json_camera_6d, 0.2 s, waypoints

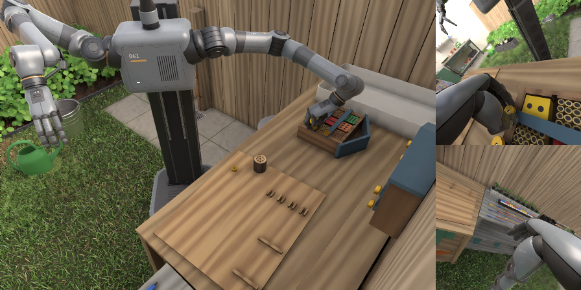R -486 -47 954, 6 73 68, 37 62 -69, 96, tips 17 -13 122, 29 106 123, 6 107 125, -18 107 121. L 403 -83 1299, 4 73 69, 99 -9 4, 16, tips 17 -29 123, 25 -61 124, 6 -62 125, -14 -43 56. Base. Camera 946, -5 -73 -68
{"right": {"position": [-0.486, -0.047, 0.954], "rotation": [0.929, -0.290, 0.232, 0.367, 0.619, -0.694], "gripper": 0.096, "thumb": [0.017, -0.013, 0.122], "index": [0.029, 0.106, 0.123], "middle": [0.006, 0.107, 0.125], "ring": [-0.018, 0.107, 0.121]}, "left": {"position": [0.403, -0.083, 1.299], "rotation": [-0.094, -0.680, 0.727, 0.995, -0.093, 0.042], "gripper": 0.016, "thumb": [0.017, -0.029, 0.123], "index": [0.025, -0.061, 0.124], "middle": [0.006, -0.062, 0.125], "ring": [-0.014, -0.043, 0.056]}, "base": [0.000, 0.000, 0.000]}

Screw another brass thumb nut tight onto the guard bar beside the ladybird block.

{"right": {"position": [-0.487, -0.047, 0.954], "rotation": [0.931, -0.283, 0.230, 0.361, 0.620, -0.697], "gripper": 0.096, "thumb": [0.017, -0.013, 0.122], "index": [0.029, 0.106, 0.124], "middle": [0.006, 0.107, 0.125], "ring": [-0.018, 0.107, 0.121]}, "left": {"position": [0.402, -0.085, 1.298], "rotation": [-0.102, -0.683, 0.724, 0.994, -0.100, 0.046], "gripper": 0.001, "thumb": [0.018, -0.039, 0.121], "index": [0.025, -0.058, 0.123], "middle": [0.006, -0.056, 0.123], "ring": [-0.013, -0.043, 0.056]}, "base": [0.000, 0.000, 0.000]}
